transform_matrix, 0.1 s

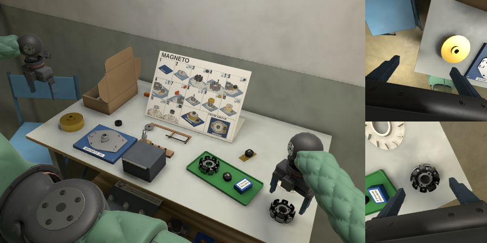R 568 -584 74, 0 1 -100, -40 -92 -1, 96. L 603 434 151, 0 0 -100, 0 -100 0, 110. Base. Camera -134 -546 818, 73 34 -59, 43 -90 2
right matrix: 0.915 -0.403 -0.001 0.568 -0.403 -0.915 0.006 -0.584 -0.004 -0.005 -1.000 0.074; gripper: 0.096
left matrix: 1.000 0.001 -0.002 0.603 0.001 -1.000 0.002 0.434 -0.002 -0.002 -1.000 0.151; gripper: 0.110
base: 0.000 0.000 0.000

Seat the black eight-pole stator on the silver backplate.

right matrix: 0.916 -0.402 0.001 0.568 -0.402 -0.916 0.005 -0.583 -0.001 -0.005 -1.000 0.071
left matrix: 1.000 0.001 -0.001 0.602 0.001 -1.000 0.002 0.434 -0.001 -0.002 -1.000 0.151
